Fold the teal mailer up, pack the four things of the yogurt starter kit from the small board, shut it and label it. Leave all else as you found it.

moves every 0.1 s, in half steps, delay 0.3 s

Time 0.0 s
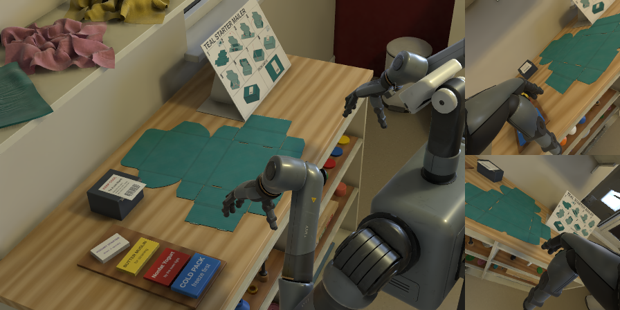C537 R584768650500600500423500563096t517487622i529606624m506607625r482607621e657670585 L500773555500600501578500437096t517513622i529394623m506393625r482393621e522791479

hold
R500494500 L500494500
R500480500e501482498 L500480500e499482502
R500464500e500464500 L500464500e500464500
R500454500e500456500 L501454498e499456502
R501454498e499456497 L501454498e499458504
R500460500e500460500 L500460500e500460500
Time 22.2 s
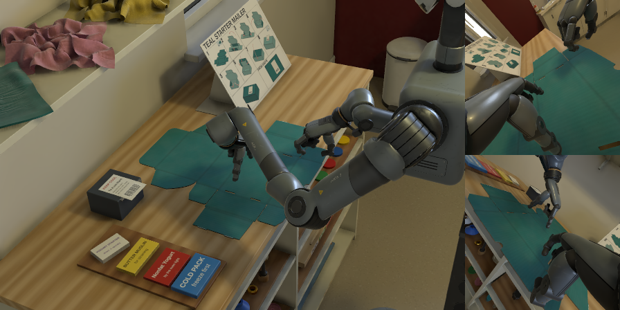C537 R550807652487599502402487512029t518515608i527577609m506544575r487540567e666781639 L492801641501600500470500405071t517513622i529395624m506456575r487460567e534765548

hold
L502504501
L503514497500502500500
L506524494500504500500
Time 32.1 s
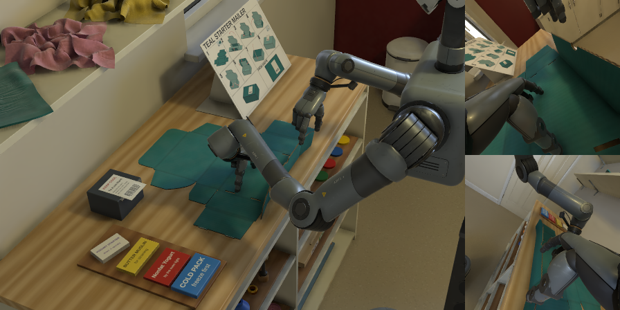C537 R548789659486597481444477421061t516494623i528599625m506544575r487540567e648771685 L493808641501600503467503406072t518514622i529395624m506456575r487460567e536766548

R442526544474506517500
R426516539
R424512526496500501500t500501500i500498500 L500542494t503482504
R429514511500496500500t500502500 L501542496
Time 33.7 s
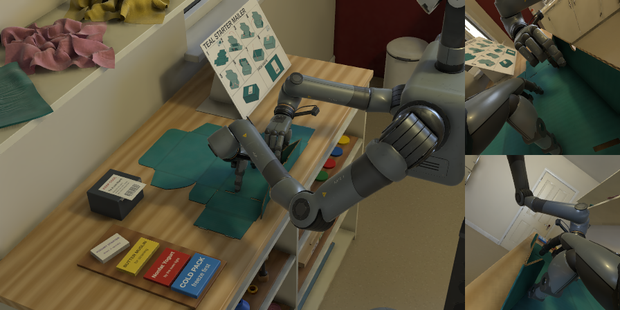C537 R523803647489584447462447424042t516506624i527585625m506544571r487540564e619775678 L493808641501600503467503406072t517513622i529395623m506456575r487460567e536766548

R489472513505512510500 Lt502484504
R490454518506516513500t500501500i500500499m500500501 Lt502485504
R490442518506516513500t500492500i501509501m500500503r500499502
R492434518506518513500t500487500i502515501m500500504r500499504 Lt501486504
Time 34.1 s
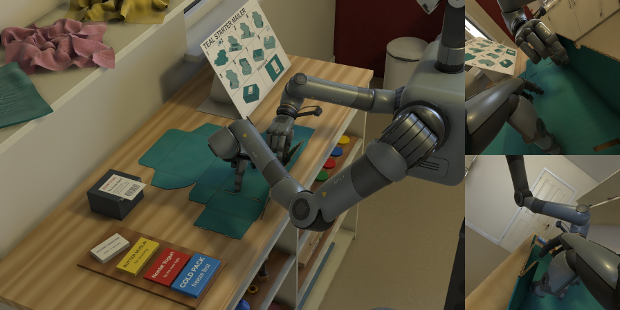C537 R522798648482585450461447425032t517513624i526578625m506544571r487541563e622776678 L493808641501600503467503406072t517513622i529395623m506456575r487460567e536766548

R495432522504518508500t500489499i501511500
R494446538499514502500t500489499i501510499 Lt501487503
R487466559499512497500t500499500i500499500 Lt501486503
R476486574502512492500t500507496i499491493
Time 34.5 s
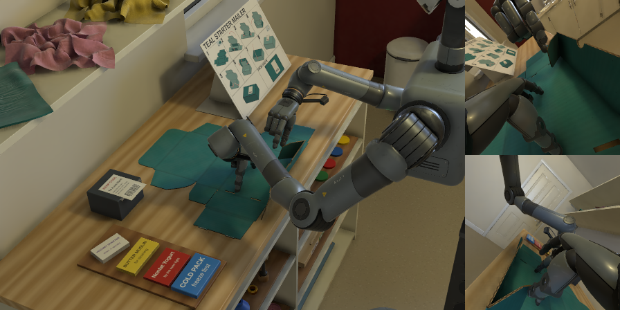C537 R521783652469585457455447428051t517500624i528592625m506544575r487540566e628776680 L493808641501600503467503406072t517514622i529395624m506456575r487460567e536766548

R467504582506512487500t500512491i499488490 Lt502486504
R457522581511512485500t500511487i499489485 Lt502486504
R451534581516512484500t500508489i500496493
R448542582518512483500i500496495
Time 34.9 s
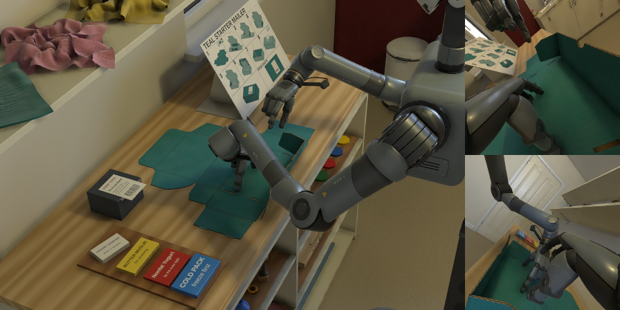C537 R517781668471588463445453431039t517508618i527583617m506544575r487540567e625772685 L493808641501600503467503406072t517514621i529395624m506456575r487460567e536766548

R446544582518510483500t500502500i500498499
R447546580520510483500t500508500i499491497m500500498r500500498
R448546578520512483500t500501500i500499500m500500501r500501500
R452552571518510485500t500500497i500502499m500500501r500500501
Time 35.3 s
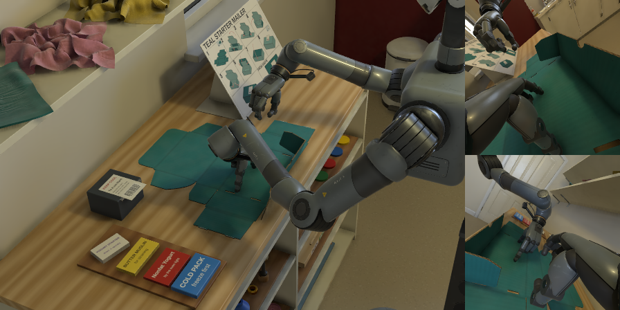C537 R508788683479594475436467430030t517514610i527577610m506544575r487540567e614764691 L493808641501600503467503406072t517514621i529395624m506456575r487460567e536766548

R458558560514508488500i500504500r500500501
R473566540511506493500
R484568518
R491548508
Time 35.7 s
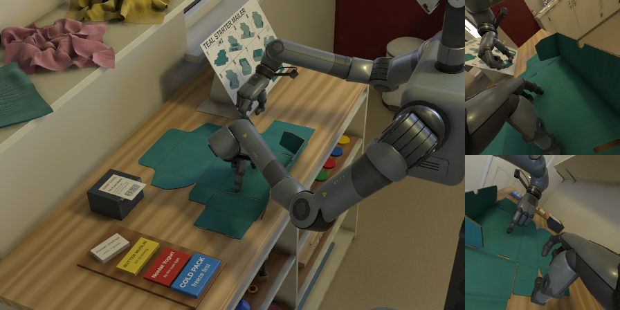C537 R500799699489599488429483432028t517516608i527577609m506544575r487540567e601756692 L493808641501600503467503406072t517514621i529395624m506456575r487460567e536766548

R492520504
R495508503
R495506503501500498500
hold
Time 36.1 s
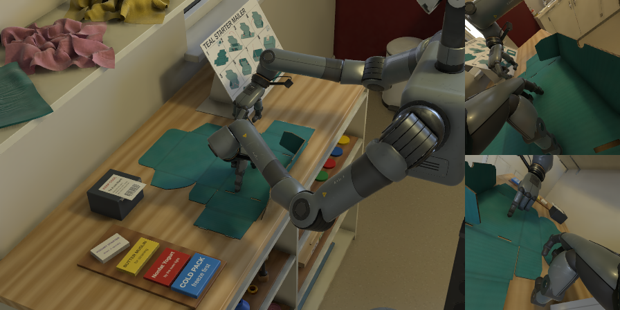C537 R498807701489599490428485432028t517516608i527577609m506544575r487540567e598756690 L493808641501600503467503406072t517514621i529395624m506456575r487460567e536766548

R493508502
R488520505
R482530505500498500500
R482532503 Lt501486503
